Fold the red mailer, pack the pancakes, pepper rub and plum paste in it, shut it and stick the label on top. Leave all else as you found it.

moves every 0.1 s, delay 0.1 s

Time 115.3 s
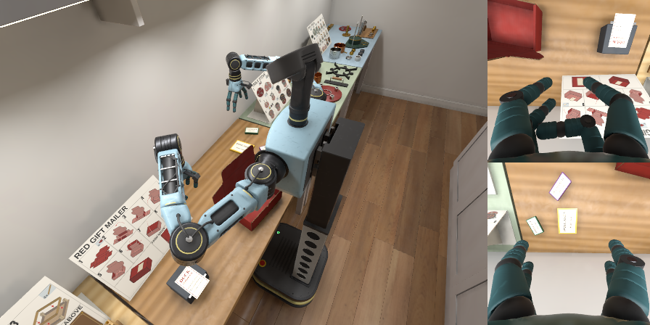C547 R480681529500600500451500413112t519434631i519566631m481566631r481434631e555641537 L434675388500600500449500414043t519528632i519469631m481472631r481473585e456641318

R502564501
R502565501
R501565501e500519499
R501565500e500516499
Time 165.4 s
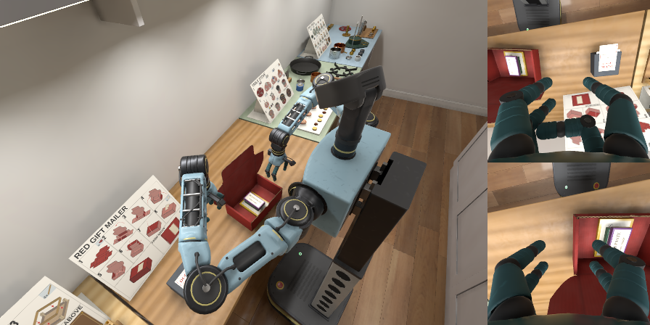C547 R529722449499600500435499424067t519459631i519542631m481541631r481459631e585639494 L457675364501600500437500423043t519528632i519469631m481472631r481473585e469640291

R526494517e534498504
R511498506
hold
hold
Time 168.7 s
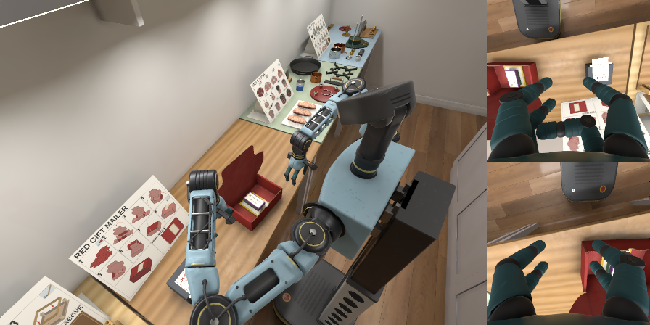C547 R546718435500600500437500422063t519461631i519540631m481540631r481460631e605637475 L465675350500600500434500425043t519528632i519469631m481472631r481473585e474640277

R486456483500467500500t500512500i500488500m500488500r500512500
R486456482500466500500t500511500i500488500m500488500r500512500
R487456482500466500500t500504499i500494499m500494499r500506499e482478494
R487456482500466499500t500513496i500480494m500480494r500520494e481477493
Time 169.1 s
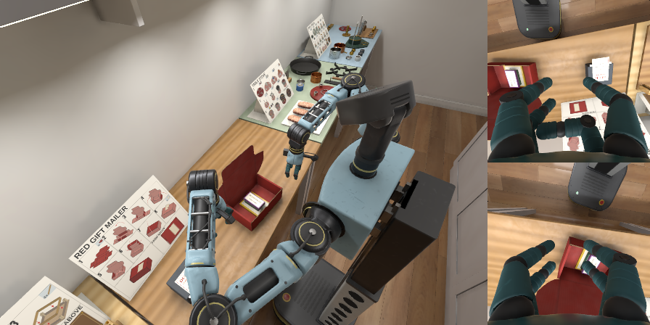C547 R541703430499600500472500404034t519476631i519526631m481526631r481474631e600630474 L465675350500600500434500425043t519528632i519469631m481472631r481473585e474640277

R486455483500467499500t500504499i500495499m500495499r500504499
R485457483500467499500t500512497i500483495m500483495r500517495
R482459485499468500500t500496502i500504502m500504502r500495502
R475466491499470500500t500496502i500506503m500506503r500494503
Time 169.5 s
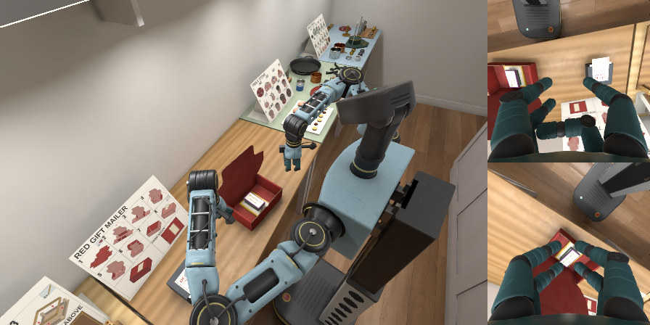C547 R535688424500600501512501401012t519485629i519513628m481513628r481487628e593623471 L465675350500600500434500425043t519528632i519469631m481472631r481473585e474640277

R467473498499473500500i500509503m500509503
R456483507500477500500r500495502e470496489
R448490513500480500500e466499487
R443494518500482501500e464502485
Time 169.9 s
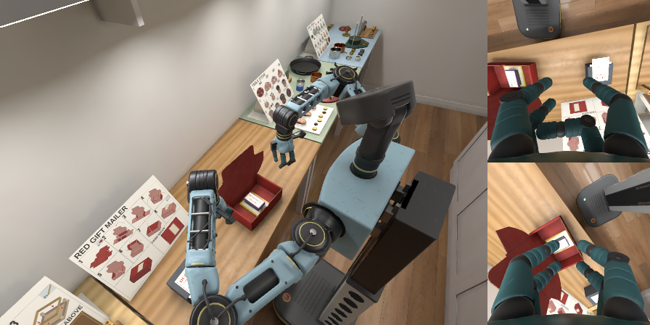C547 R523679424501600500542500409025t519479631i519521631m481520631r481479631e583621468 L465675350500600500434500425043t519528632i519469631m481472631r481473585e474640277

R442495519500483501500e463506484
R442495520500483501500e463506481
R442496519500483501500e461507477
R442496519501483502500e460507473
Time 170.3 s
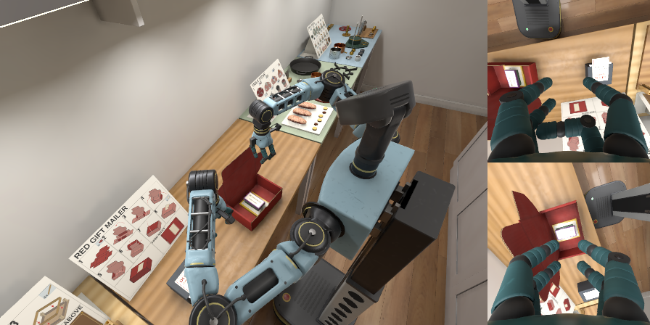C547 R502677430502600499561498420026t519479631i519521631m481521631r481479631e569623461 L465675350500600500434500425043t519528632i519469631m481472631r481473585e474640277

R445499518501484502500e461509470
R457507514501487502500
R472518510501491502500
R486528506
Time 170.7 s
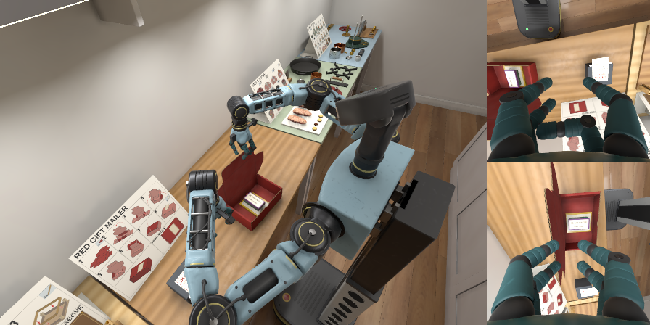C547 R484678436502600499574498433026t519479631i519521631m481521631r481479631e558627452 L465675350500600500434500425043t519528632i519469631m481472631r481473585e474640277

R495532504
R500525502
hold
hold
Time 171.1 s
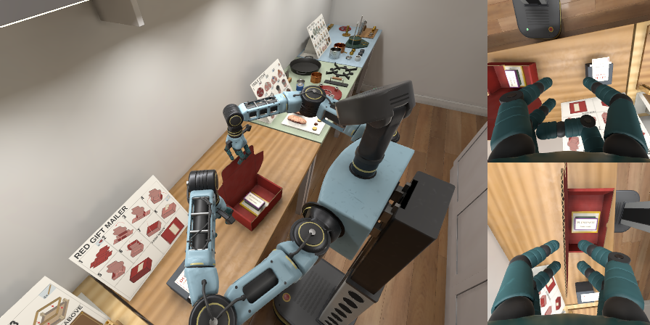C547 R481688437501600500576500435026t519479631i519521631m481521631r481479631e556631452 L465675350500600500434500425043t519528632i519469631m481472631r481473585e474640277

hold
hold
Rt500505500i500495500m500496500r500505500 Lt499493499i500505500m500505500r500511523
R502500500 Lr500548546
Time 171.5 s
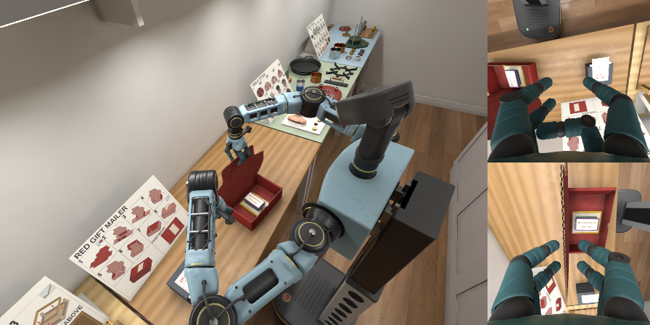C547 R481688437500600500576500435026t519479631i519521631m481521631r481479631e556631452 L465675350500600500434500425043t519528632i519469631m481472631r481473585e474640277

R502500499t500505500m500496500r500505500 Li500505500m500505500
Rt500505500i500495500m500496500r500505500 L501501502501502500500i500506500m500505500r500541528
R502499499t500505500i500495500m500496500r500505500 L498507512507510501500i500506500m500503500
R502499499t500505500m500496500r500505500 L494515523513520502500i500502499r500507502
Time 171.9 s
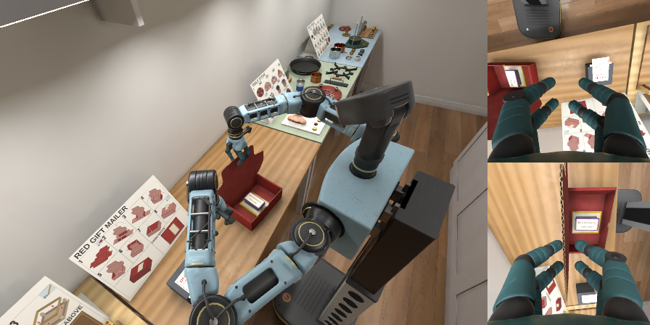C547 R481688437500600500576500435014t519486631i519515631m481516631r481485631e556631452 L465675350501600501433501426031t518521631i519475631m481478631r481516630e474640277

R502499499501499501500t500505500i500495500m500496500r500505500 L491520532518527502500i500503500r500503501
R502499499502499502500t500505500i500495500m500496500r500505500 L489522534520530502500
R502500499506500507500t500506500m500496500r500505500 L489522535520530503500i500502500
R503500499510500512500t500505500i500495500m500496500r500505500 L489522535521530503500
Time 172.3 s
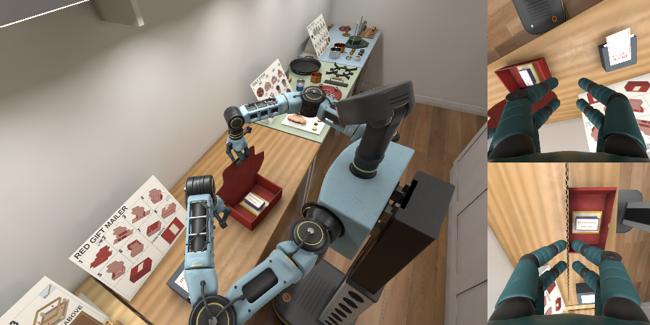C547 R481688436499600502576502435003t519491631i519510631m481512631r481491631e557631453 L462682362503598520413512452027t518521631i519478631m481479631r481520631e474642277

R504500498513500516500t500501500i500500501m500496500r500505500e516486512 L489522535521530503500
R505500498514500517500i500500499m500495500r500501500 L489522535521530503500
R504501498514500517500t500506497i500492496m500494497r500507496 L488523535521530503500
R504502499514500517500t500515493i500480490m500483491r500519490 L488523536521530503500
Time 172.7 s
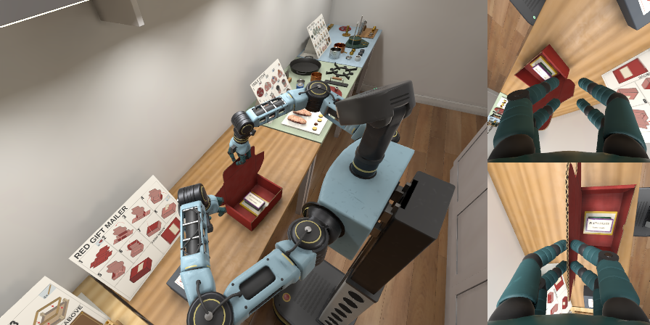C547 R481688436480596517573526437001t519492632i519510631m481509631r481492632e563626457 L458690374512591540402518489027t518521631i519479631m481479631r481521631e472644279

R504503499514500517500t500522488i500471483m500474483r500529481 L488523536521530503500
R504504499514500517500t500522487i500470482m500472482r500530480 L488523537521530503500
R504505499514500517500i500471482m500473483 L488523536521530503500
R503508499514500517500m500474484 L489522535520528503500e486518536
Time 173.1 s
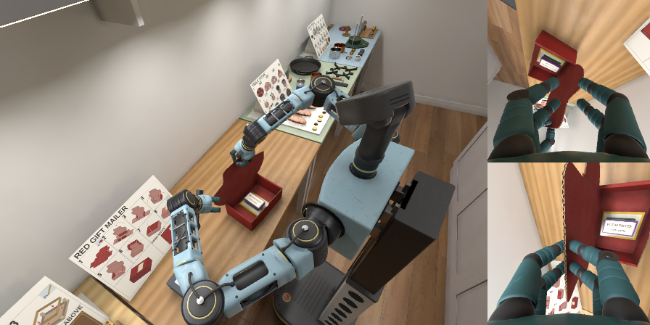C547 R482689436461586533565551444000t519494631i519507630m481507630r481494631e566623458 L453698387528579554405513529027t518521631i519479631m481479631r481521631e467650289

R503515500515500517500i500473483r500530479e494500495 L493515525515519503500
R502523500515500518500 L497508514508509502500
R503531500515500517500i500473483m500474484
R502535500514500517500
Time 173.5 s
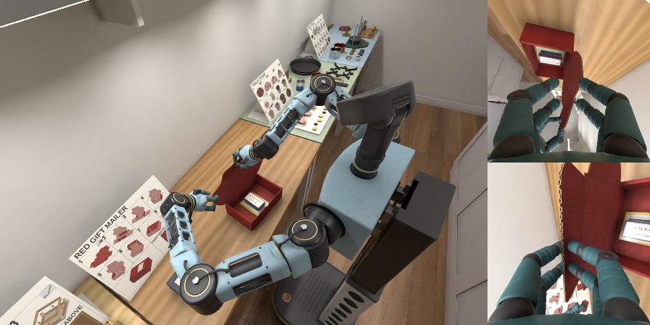C547 R482692436445568548552573456000t519493631i519506629m481506629r481493631e563624457 L451703395539571559414505551027t518521631i519479631m481479631r481521631e465653296

R501533501514500517500i500472482m500474483r500529481 L500500501500500500500
R502530500514500517500t500520489i500471481m500472482 L500499501
R503528499515500517500
R503526499515500517500i500469479m500471480r500527483
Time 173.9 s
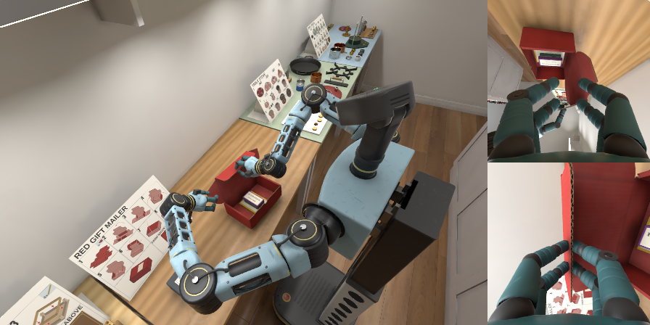C547 R482702436433547558536588470000t519495630i519508631m481508631r481495630e556633452 L451703395539571559414505551027t518521631i519479631m481479631r481521631e465653296

R503524500515500517500e482539483
R502523500514500517500e488544486 Le500500500
R502522500514500517500e493549488
R502520500512500515500e498547491
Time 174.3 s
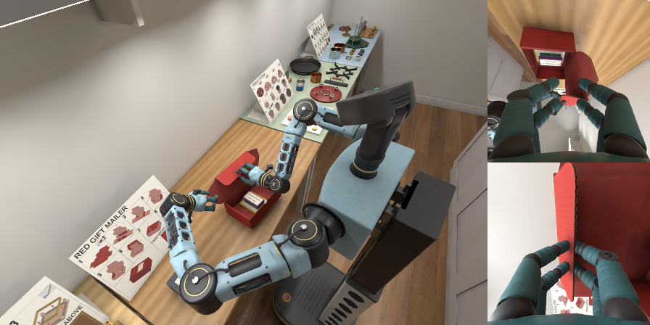C547 R482709436426520564516598487000t519495630i519508631m481509631r481495630e551647447 L451703395539571559414505551027t518521631i519479631m481479631r481521631e465653296

R503509500504500505500t500518490r500526484e507530504
R502497500495500494500e513506516
R502487501488500485500
R501483502485500482500t500518491r500525485
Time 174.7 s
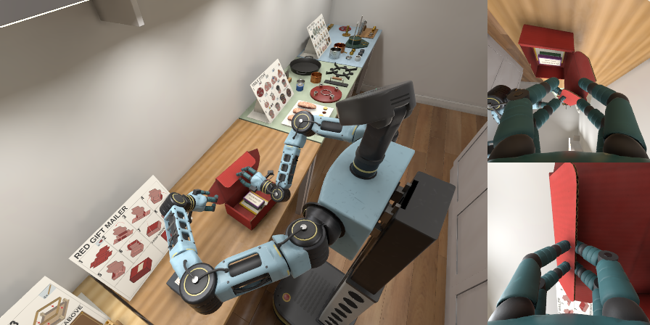C547 R482710435425514564511599491000t519496630i519509631m481509631r481496629e554652450 L451703395539571559414505551027t518521631i519479631m481479631r481521631e465653296

R500480502484500481500
R500479502485500482500
R500484501489500488500t500517492i500467477m500469478r500524486
Ri500467476m500468476
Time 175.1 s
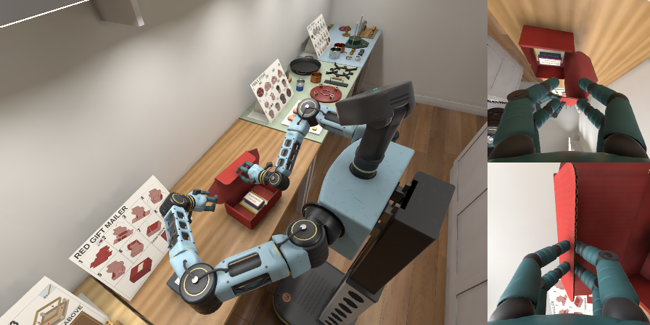C547 R482704435431540560531591474000t519496630i519509631m481509631r481496629e560643457 L451703395539571559414505551027t518521631i519479631m481479631r481521631e465653296

R501498501498500498500i500466475
R501500501
Ri500468477m500469478
hold
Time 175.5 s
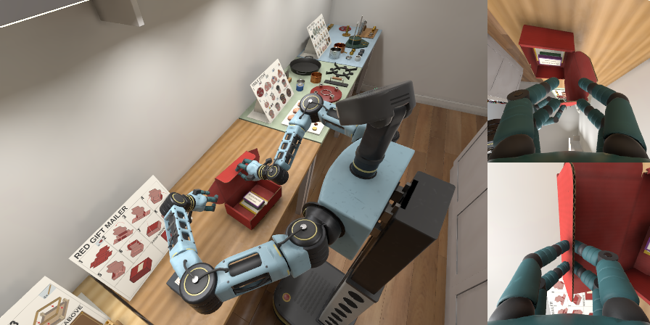C547 R482703435432544558533590471000t519495630i519508631m481508631r481495630e560642457 L451703395539571559414505551027t518521631i519479631m481479631r481521631e465653296

hold
Ri500467476m500469477r500524486 L502499501
hold
hold
Rt500509496i500482490m500483490r500513494 L501514512
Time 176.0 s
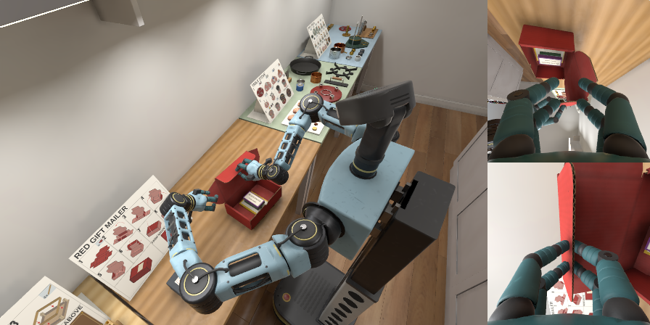C547 R482703435432544558533590471000t519495630i519508631m481508631r481495630e560642457 L451703395539571559414505551027t518521631i519479631m481479631r481521631e465653296

R503501499501500500500t500501500i500501500m500500501r500501500 L501525522
R517502488505500505500t500498500i500502500m500502500r500498500 L501525521
R532503475509500511500t500496500i500504500m500504500r500496500
R544503468512500515500t500488500i500509499m500509499r500489500
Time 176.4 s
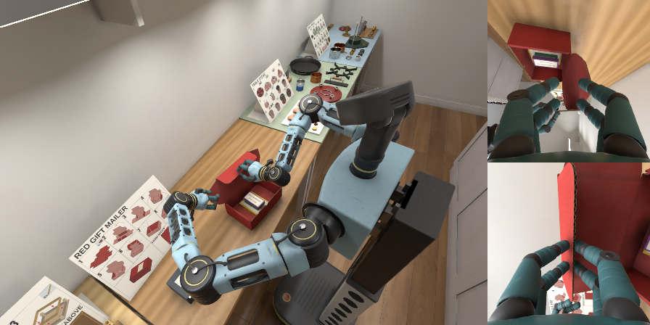C547 R487703432429538560529593476002t519493631i519511632m481511632r481493630e559644456 L451710402539571559414506551027t518521631i519479631m481479631r481521631e464656302

R548503472513501515500t500483500i500513499m500513499r500483500
R548507495510501511500t500483500i500509500m500509500r500483500
R546511519506501507500t500493500i500504500m500504500r500486500e508505508
R545514539t500500501e525500526
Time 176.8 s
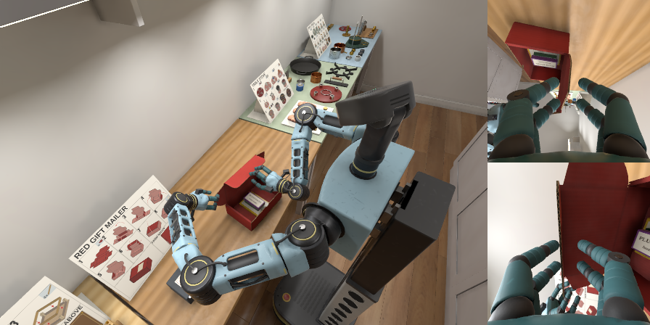C547 R501704426425521563516598487029t519477631i519521631m481521631r481477631e555649452 L451710401539571559414505551027t518521631i519479631m481479631r481521631e464656302

R545515548t500501500i500497499m500497499r500499499e542506537
R546516550t500507498i500486496m500487496r500515497e556512542
R545516549500501499500t500501500i500501500m500501500r500504501e565513539
R540514544497500499500i500503501m500503501r500503501e571507535
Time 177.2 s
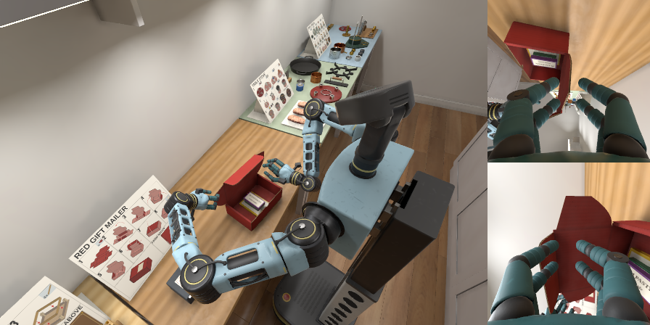C547 R518710444425519563515598487017t519481630i519514629m481515629r481481629e574652467 L451710402539571559414505551027t518521631i519479631m481479631r481521631e464656302

R532511540493499497500r500498502e575498529
R518506532485497495500e578487523
R505501526478494492500e580478515
R495497519472492491500e580480506
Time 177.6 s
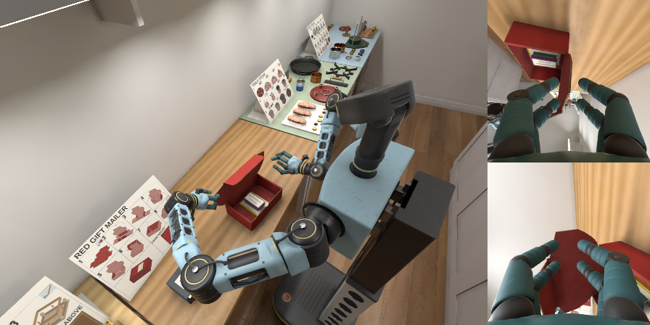C547 R525714456425533557521594473026t519479631i519521631m481521631r481479631e600649475 L451710401539571559414505551027t518521631i519479631m481479631r481521631e464656302

R490495516469491490500e574483499
R489494514467491489500e561489493
R488493514467491489500e546490493
R488493515467491489500e529492495
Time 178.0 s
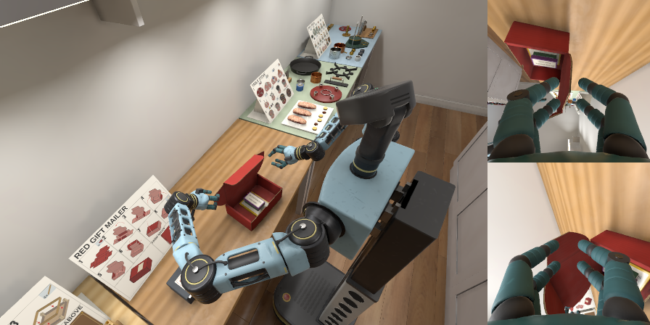C547 R522714461427560532536574444026t519479631i519521631m481521631r481479631e623644474 L451710401539571559414505551027t518521631i519479631m481479631r481521631e464656302

R487493515467491490500e512489497 Le500500501
R486493514468491491500e497486500
R486492514470492492500e488490503
R486493515471493492500e482499504
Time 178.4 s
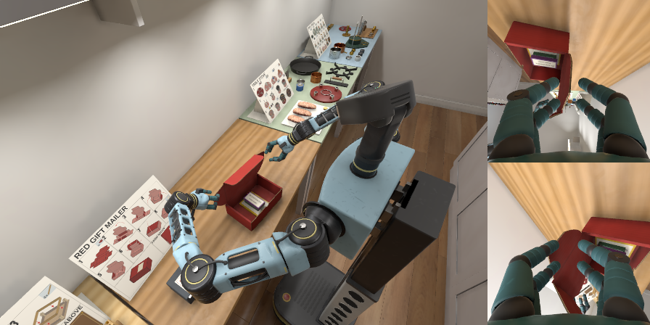C547 R518713466434575499550544426026t519479631i519521631m481521631r481479631e625641473 L451710402539571559414505551027t518521631i519479631m481479631r481521631e464656302

R486494515469493491500e475508506
R485495513468491490500
R485494512467490490500
R487494508473492493500
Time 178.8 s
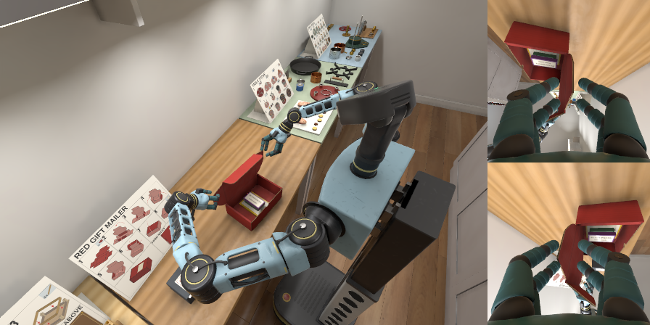C547 R514711471445576465561508421026t519479631i519521631m481521631r481479631e615644475 L451710402539571559414505551027t518521631i519479631m481479631r481521631e464656302

R493495504484496497500
hold
hold
R502499499500500500500
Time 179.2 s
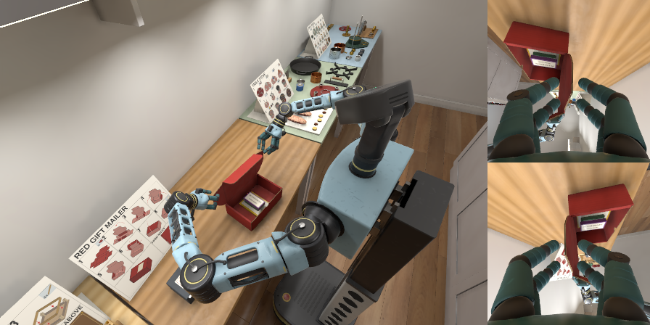C547 R512710472448571453564495423026t519479631i519521631m481521631r481479631e610646475 L451710401539571559414505551027t518521631i519479631m481479631r481521631e464656302

hold
hold
R500500499
hold
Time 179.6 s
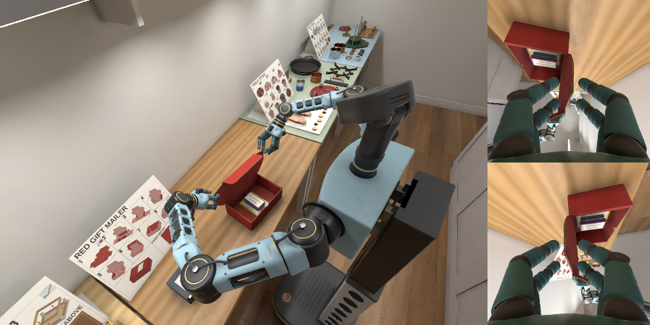C547 R512710472449572453564495423026t519479631i519521631m481521631r481479631e609646475 L451710402539571559414505551027t518521631i519479631m481479631r481521631e464656302

L501499499
R500499498
L500499499
hold
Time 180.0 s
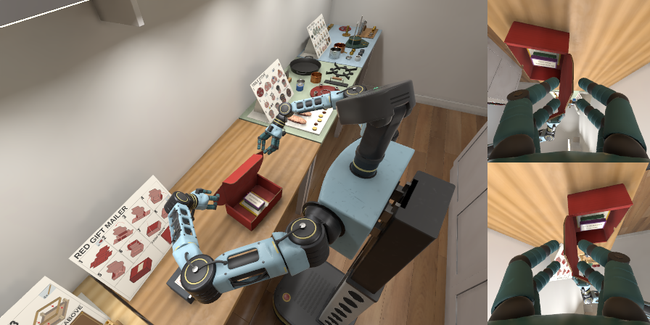C547 R511710472449572453564495423026t519479631i519521631m481521631r481479631e609646475 L451710401539571559414505551027t518521631i519479631m481479631r481521631e464656302

hold
hold
R496508493501500502500e498510499 L507508505501500501500
R491517487502500503500e494515499 L512517512502500502500
R486523482502500503500e491517498 L517524518502500503500
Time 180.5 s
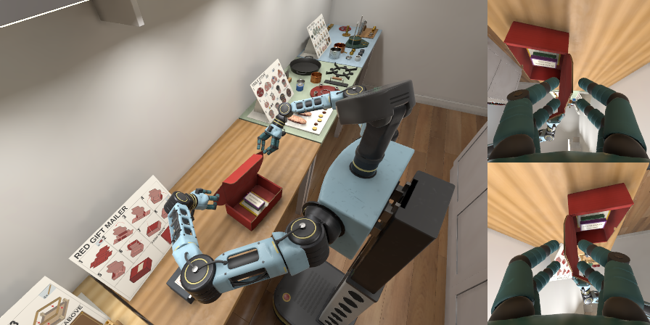C547 R511711472448571453564495423026t519479631i519521631m481521631r481479631e609647475 L451711402539571559414505551027t518521631i519479631m481479631r481521631e464656302

R486523482502500503500e487513499 L516524518502500504500
R490516487502500502500e490509499 L512516513502500503500
R496508493
hold
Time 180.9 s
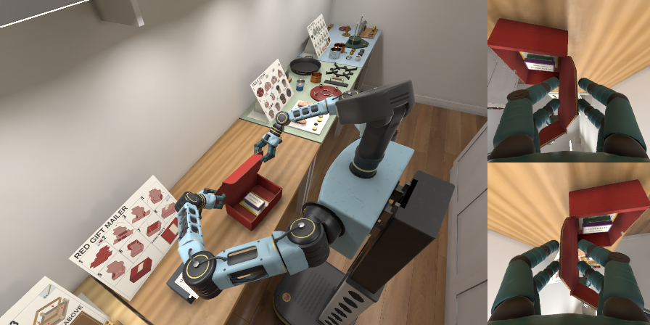C547 R506719466446571454564499423026t519479631i519521631m481521631r481479631e606652475 L456719408536571560414501551027t518521631i519479631m481479631r481521631e464660305

hold
hold
hold
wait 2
R501499500 L500500500
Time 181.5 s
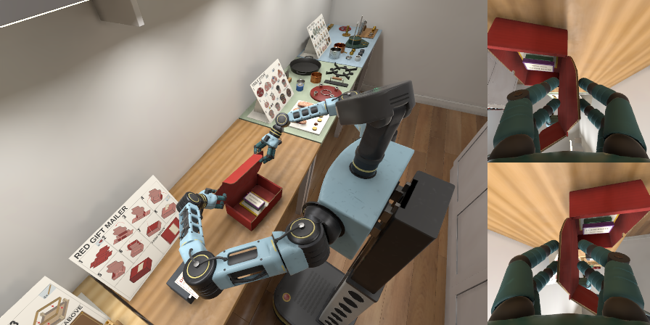C547 R506719466446571455564500423026t519479631i519521631m481521631r481479631e606652475 L457719408536571561414500551027t518521631i519479631m481479631r481521631e464660305

hold
hold
L501499499
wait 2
Rt500505500i500495500m500495500r500506500 Lt500496500i500505500m500505500r500495500
hold
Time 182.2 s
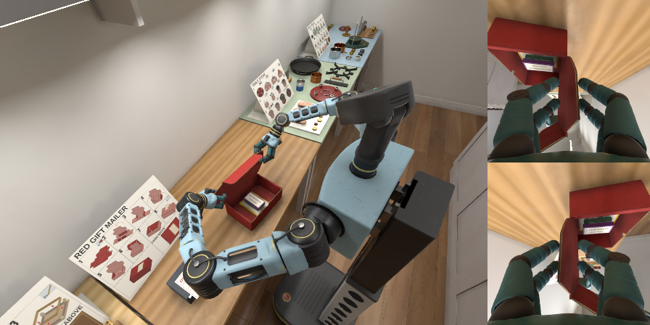C547 R506719466446571455564500423026t519479631i519521631m481521631r481479631e606652475 L456719408536571561414500551026t518521631i519479631m481479631r481521631e464660306

Rt500505500i500494500m500495500r500506500 Lt500496500i500505500m500505500r500495500
Rt500505500i500494500m500494500r500506500 Lt500496500i500505500m500505500r500495500
Rt500505500i500494500m500495500r500506500 Lt500496500i500505500m500505500r500495500
Rt500505500i500494500m500495500r500506500 Lt500496500i500505500m500505500r500495500
